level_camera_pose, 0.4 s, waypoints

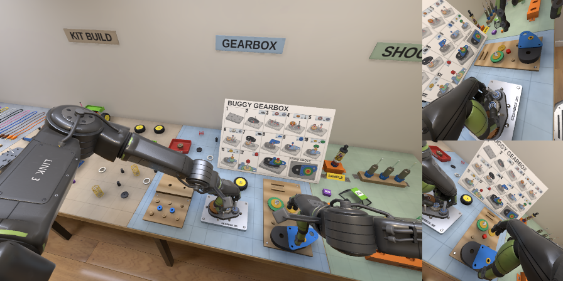R 235 509 241, 0 100 -1, 20 1 98, 84, tips 15 -3 125, 24 96 125, 6 97 125, -10 40 66, -21 39 60. L 53 593 328, -5 98 -17, -82 -14 -56, 4, tips 17 -33 106, 18 -61 108, 7 -45 62, -10 -43 56, -22 -42 51. Base. Camera 626, 0 65 76, 100 0 0
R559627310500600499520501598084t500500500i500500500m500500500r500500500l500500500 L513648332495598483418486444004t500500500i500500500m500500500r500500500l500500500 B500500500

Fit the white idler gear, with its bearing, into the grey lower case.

Rr500499500 L513648332495598483418486444009t500503500i500497500r500501501l501501501
